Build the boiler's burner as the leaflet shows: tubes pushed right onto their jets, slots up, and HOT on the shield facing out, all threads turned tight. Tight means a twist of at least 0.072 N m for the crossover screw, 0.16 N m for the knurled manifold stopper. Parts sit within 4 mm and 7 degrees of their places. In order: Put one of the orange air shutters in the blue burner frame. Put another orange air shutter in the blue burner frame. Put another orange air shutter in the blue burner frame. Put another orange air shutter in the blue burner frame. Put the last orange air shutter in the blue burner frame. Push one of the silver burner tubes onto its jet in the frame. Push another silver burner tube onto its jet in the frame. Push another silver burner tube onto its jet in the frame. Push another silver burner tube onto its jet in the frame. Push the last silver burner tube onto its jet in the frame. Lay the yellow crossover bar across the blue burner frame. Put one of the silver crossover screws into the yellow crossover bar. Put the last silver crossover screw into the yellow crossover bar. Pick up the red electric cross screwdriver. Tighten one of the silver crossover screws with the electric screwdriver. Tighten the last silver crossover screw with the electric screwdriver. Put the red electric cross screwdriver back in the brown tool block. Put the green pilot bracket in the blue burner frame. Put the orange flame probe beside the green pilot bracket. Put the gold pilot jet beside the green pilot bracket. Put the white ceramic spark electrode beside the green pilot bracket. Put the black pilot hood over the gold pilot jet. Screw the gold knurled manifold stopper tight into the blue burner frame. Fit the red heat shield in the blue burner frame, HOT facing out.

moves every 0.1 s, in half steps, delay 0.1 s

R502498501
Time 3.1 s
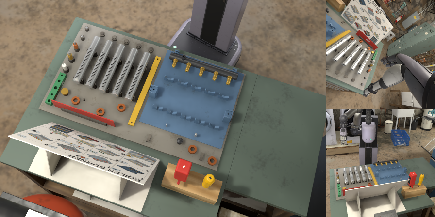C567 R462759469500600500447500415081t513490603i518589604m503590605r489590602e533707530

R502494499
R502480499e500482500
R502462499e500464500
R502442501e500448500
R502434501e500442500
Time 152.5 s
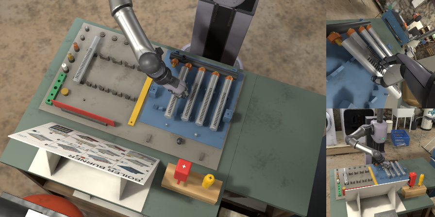C567 R525816394500600500594500467022t513522604i521556605m505556605r492536546e473757465

hold
hold
hold
hold
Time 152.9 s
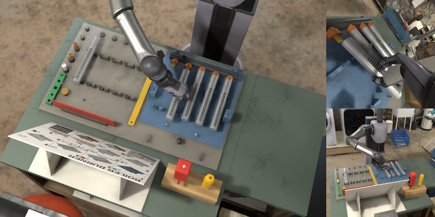C567 R525818394500600500594500467022t513522604i521556605m505556605r492536546e473758465

hold
hold
hold
hold
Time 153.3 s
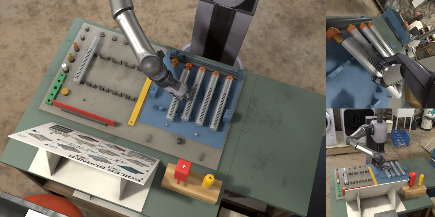C567 R525818394500600500594500467022t513522604i521556605m505556605r492536546e473758465

hold
hold
hold
hold
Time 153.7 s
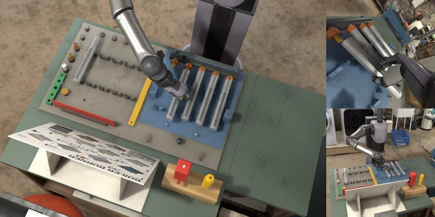C567 R525818394500600500594500467022t513522604i521556605m505556605r492536546e473758465

hold
hold
hold
hold
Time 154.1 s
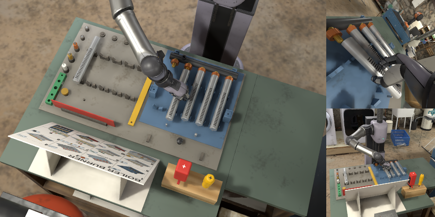C567 R525818394500600500594500467022t513522604i521556605m505556605r492536546e473758465

Ri498488496
hold
hold
hold
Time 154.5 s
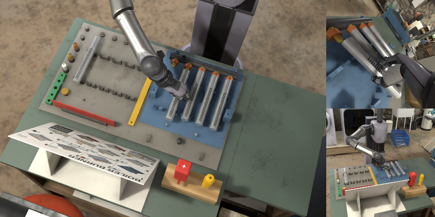C567 R525818394500600500594500467022t512522604i520556605m505556605r492536546e473758465

R502504501
R501510502
R501520502500502500500
R502524507
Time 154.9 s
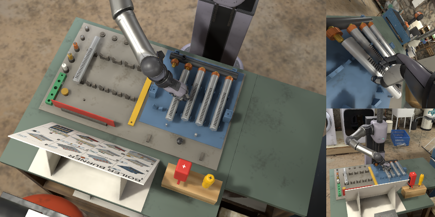C567 R525820394500600500594500467022t512522604i520556605m505556605r492536546e473759465

R503520511
R506512516
R510504524
R512500529
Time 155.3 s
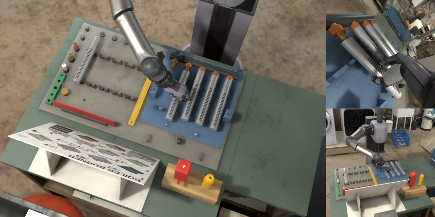C567 R526823396500600500594500466022t512522604i520555605m505556605r492536546e472759466

R511498526
R510498522
R506498514
hold
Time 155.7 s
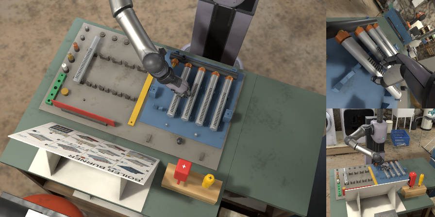C567 R527823399500600500594500466022t512522604i520555605m505556605r492536546e471759468

hold
hold
R504498501t502520494i498489497m500492497
Rt501509498i499495499m500496499
Rt500499500i500501500m500501500
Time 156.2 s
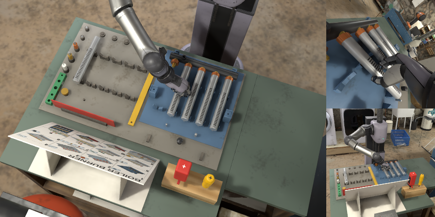C567 R527823400500600500594500466022t512522604i520556605m505556605r492536546e471759468

Rt500498500i500502500m500502500
Rt500498500i500503500m500503500
Rt500497500i500504500m500504500
Rt500494500i500506500m500505500r500499503
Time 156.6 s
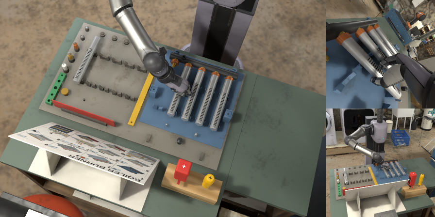C567 R527823400500600500594500466028t512518604i520558605m505559605r492536546e471759468

Rt500496500m500504500r500499504
Rm500504500r500499504
Rr500499505
Rm500504500r500499505
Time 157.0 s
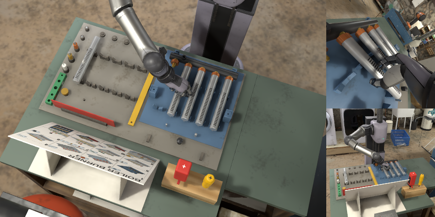C567 R527823400500600500594500466036t512514604i520564605m505562605r492535551e471759468

hold
Rm500504501
hold
Rm500505501
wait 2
R504492501m500505501
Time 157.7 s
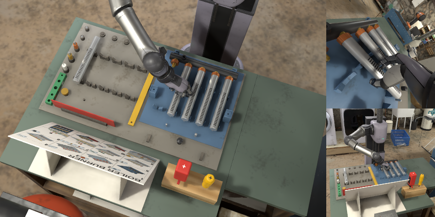C567 R527823400500600500594500466037t512514604i520564605m505563605r492534555e471759468

R504482501
R502462501e496490507
R495446503e492482512
R474436511m500499500e488480526
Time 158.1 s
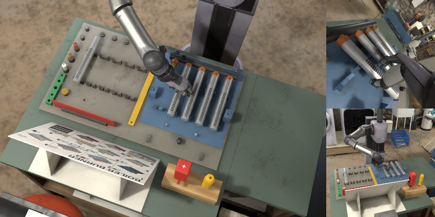C567 R527818400500600500594500466039t512514604i520564605m505568606r492534555e471757469

R450436521m500497499e481480542
R417450536e475486565
R390468547e471494583
R367482557m500499500e471506593
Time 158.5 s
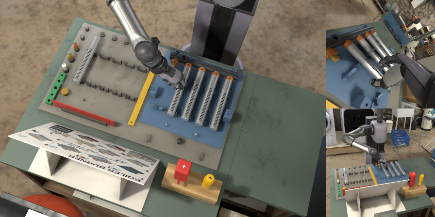C567 R516810404500600500594500466038t512514604i520564605m505565605r492534555e467754478

R353492561
R346496563
R344498565
R343498567
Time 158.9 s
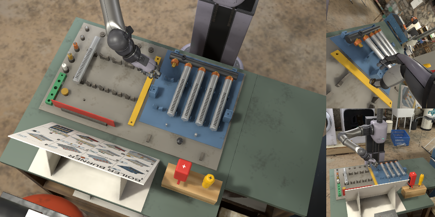C567 R492809414501600499594499466038t512514604i520564605m505564605r492534555e464756493

R343498567
R343500567
R344500565
R348504564
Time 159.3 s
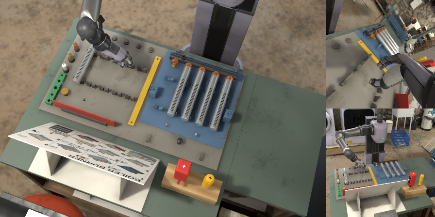C567 R466809425501600499594499466038t512514604i520564605m505564605r492534555e464756500

R355508560501498502500
R379516550
R405522539
R438526526
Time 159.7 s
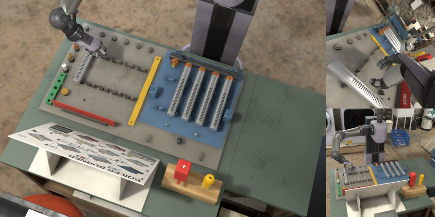C567 R445811434501600499594499467038t512514604i520564605m505564605r492534555e464756499

R467524513
R486516506
hold
hold
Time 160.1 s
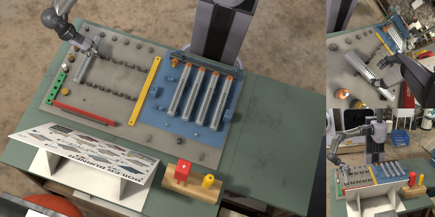C567 R441814436500600500594500467038t512514604i520564605m505564605r492534555e464757496

R502500501500500500500
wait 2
R502506501e501510498
R502514501
R502528501
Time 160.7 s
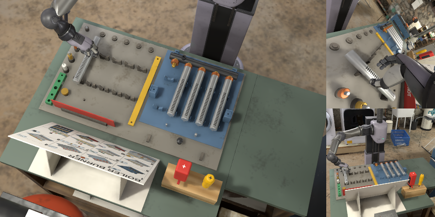C567 R441815436500600500594500467038t512514604i520564605m505564605r492534555e464758496

R500536500
R502538501
R502530501
R502518501
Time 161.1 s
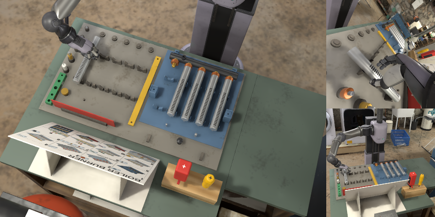C567 R440821436500600500594500467038t512514604i520564605m505564605r492534555e464760495

R502508501
hold
hold
hold
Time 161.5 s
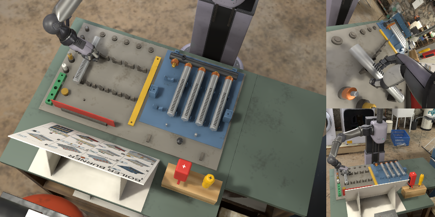C567 R440822436500600500594500467038t512514604i520564605m505564605r492534555e464760494

Rt501504500i500496500m500496500
Rt501505500i500495500m500495500
Ri500495500m500495500
Rt500504500i500495500m500495500
Rt500504500i500495500m500495500
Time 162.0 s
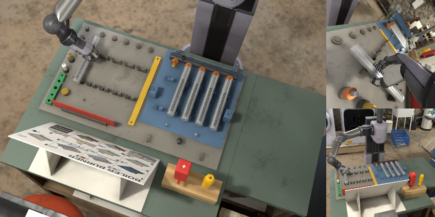C567 R440822436500600500594500467028t513518604i520559605m505559605r492534555e464760494

Rt500504500i500495500m500495500
Rt500504499i500497499m500498499
Rt501515496i499493498m500494497r500500499
Rt502525491i498488496m499489495r500500497
Rt503527490i498486496m499487495
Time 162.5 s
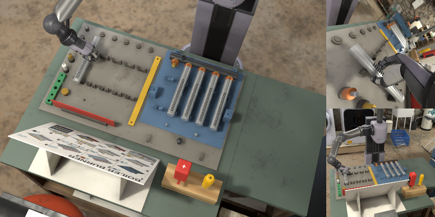C567 R440823436500600500594500467022t513521604i520556605m505556605r492534554e464760494

R502496501t503527490i498485495m499486494
R502492501r500500498
R502484501r500500498
R502470501r500500498
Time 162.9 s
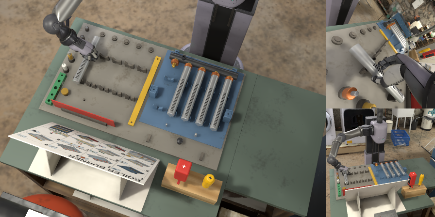C567 R440822436500600500594500467022t513522604i520555605m504556605r492534551e464760494

R504456499
R514442496r500500498
R531434488
R559438476
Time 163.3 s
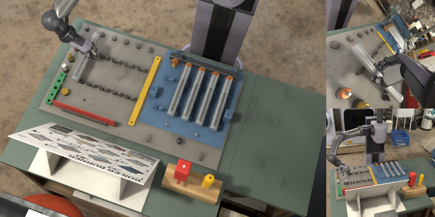C567 R442814435500600500594500467022t513522604i520555605m504556605r492534549e464757497

R588450463r500501499
R617468451
R638482440
R652492436
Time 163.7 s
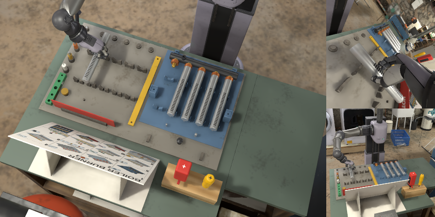C567 R457808428500600500594500467022t513522604i520555605m504556605r492535548e464755500

R659496432m500487495r499501499
R661498433
R662496431
R662498431
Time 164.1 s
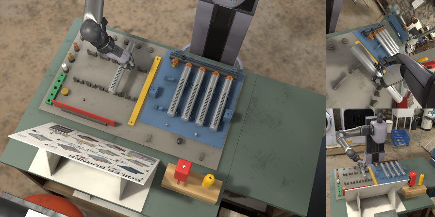C567 R482808417500600500594500467022t513522604i520555605m505556605r491536547e464754495

R659500432e509506428
R648510437e514512425
R630522446e516520425
R600536458
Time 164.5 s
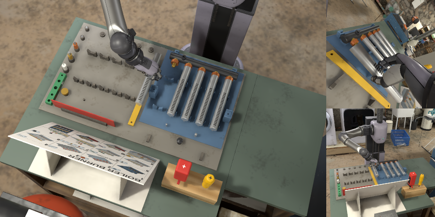C567 R505809407500600500594500467022t513522604i520555605m505556605r491536547e466755483

R571544471
R540544483
R521538494
R509524498
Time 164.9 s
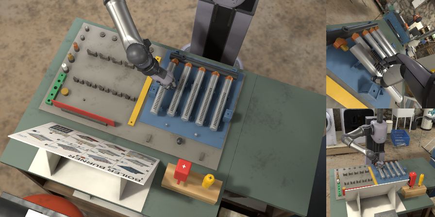C567 R514816403500600500594500467022t513522604i520555605m505556605r491536547e468757476

hold
hold
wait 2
R502504501496500501500
R499510502493500502500
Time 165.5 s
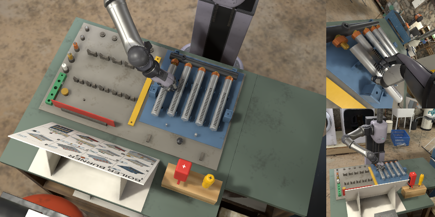C567 R514818403500600500594500467022t513522604i520555605m505556605r491536547e468758476

R501520504491500504500
R500522506488498505500
R505520512
R506512516
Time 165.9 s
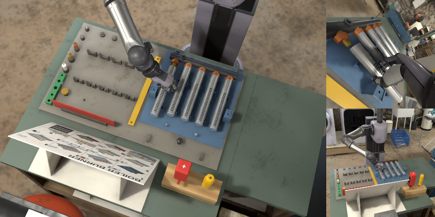C567 R514821403499600495594500467022t513522604i520555605m505556605r491536547e467759478

R510506524498500501500
R512500529
R511498526
R510498524
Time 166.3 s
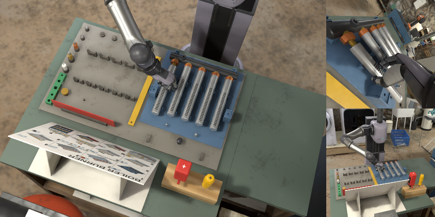C567 R515823406498600493595500467021t513522604i520555605m505556605r491536547e466759481

hold
hold
hold
hold
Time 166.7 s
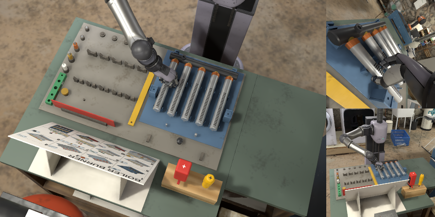C567 R516823409498600493595500467021t513522604i520555605m505556605r491536547e466758482

Rt501514496i499493498m500493497
Rt499500500i500499500m500499500
Rt500499500i500502500m500501500
Rt500498500i500503500m500503500
Rt500497500i500504500m500504500
Rt500494500i500506500m500507500r500499502
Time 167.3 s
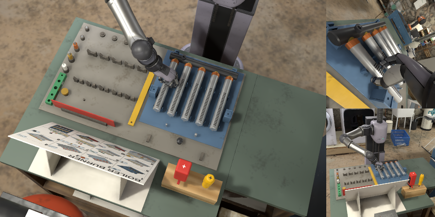C567 R516823409498600493595500467028t512519604i520559605m505559606r491536547e466758482

Rt500495500i500505500r500499504
Rt500497500r501498505
Rr501499505
Rm501502500r500500504
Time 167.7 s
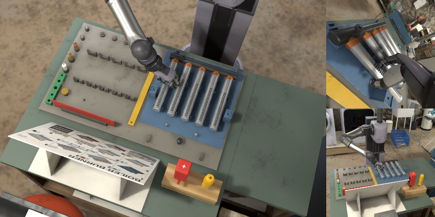C567 R516823409498600493595500467037t512514604i520564605m505563605r492534552e466758482

Rr500500503
Rt500501500
Rm500503500
Rm500503500
hold
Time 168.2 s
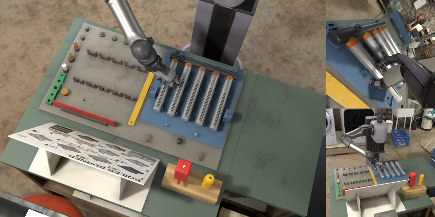C567 R516823409498600493594500467037t512514604i520564605m505563605r492534555e466758482

hold
R504492501
R504484501
R504472501m501503500
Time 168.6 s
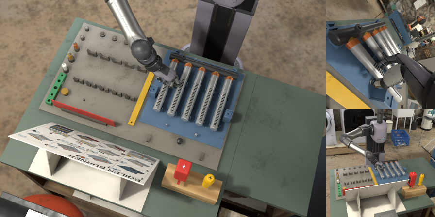C567 R516822409498600493595500467037t512515604i520564605m505564605r492534555e466758482

R502464501
R502464501m500499500
R500468500
R502478501
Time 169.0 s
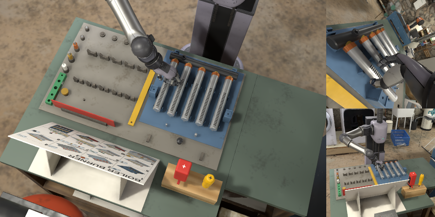C567 R516817409498600493594500467038t512515604i520564605m506565605r492534555e466756483

hold
hold
hold
hold
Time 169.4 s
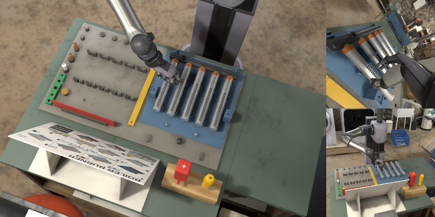C567 R516815409498600493595500467037t512515604i520564605m506564605r492534555e466756483

Rt500499500i500502500m500499500
Rt500494501i498508501m499492497
Rt500485501i496517501m499479483
Rt500479500i494521499m499474466
Rt501481498i495516497m500483467
Ri498509498m501494476
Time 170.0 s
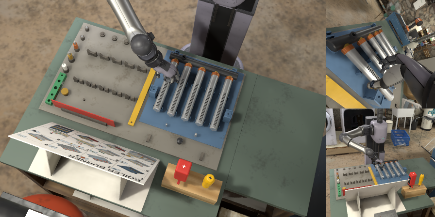C567 R516815409498600493595500467052t512497605i515584606m504539580r492534555e466756483

Ri498503499m501498492
Rm500499495
Rt500499500i499500500
R499498496t500507501i500493501
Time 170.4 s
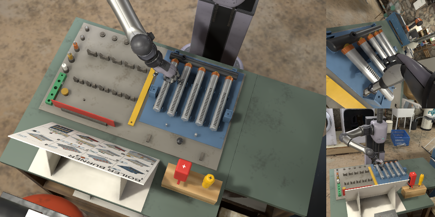C567 R516815409498600493595500467060t513490603i513588604m505536564r492534555e466756483

R493494488t500511498i500488496
R477492470496500501500t500513494i500488493
R459490446493500502500i500488487
R436492419488500505500i500490490
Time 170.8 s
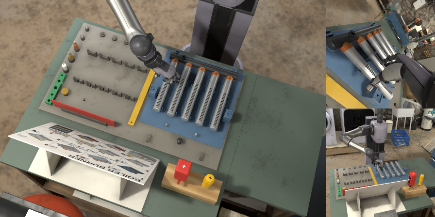C567 R514814406498600492595500467039t514504603i513574599m505536563r492534555e466756481

R416494394486500506500i501490494
R402496378484502506500t498496489i501491498
R396498370484502506500t499500488i501495500
R401506375484502506500t500509491i500496500
